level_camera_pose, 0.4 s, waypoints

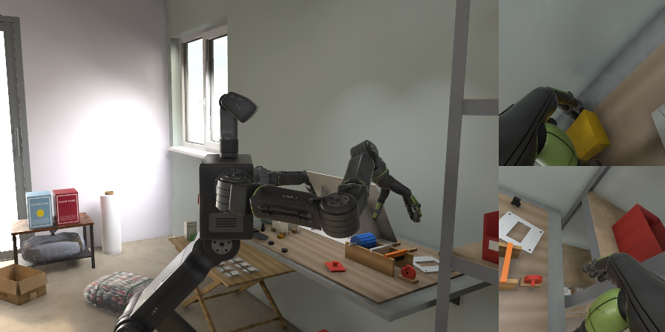R 441 331 1249, 0 100 0, 100 0 2, 96, tips 15 -12 123, 21 106 124, 4 106 125, -13 107 122, -28 104 102. L 373 543 2127, -9 98 16, -88 0 -47, 63, tips 15 -7 124, 24 -86 125, 6 -86 125, -10 -41 66, -21 -39 59. Base. Camera 571, 0 14 99, 100 0 0
R610583562500600500600500502096t500500500i500500500m500500500r500500500l500500500 L593636782491598516412500453063t500500500i500500500m500500500r500500500l500500500 B500500500

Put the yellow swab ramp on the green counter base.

L593636782491598516412500453051t500493500i500507500m500507500l499500499
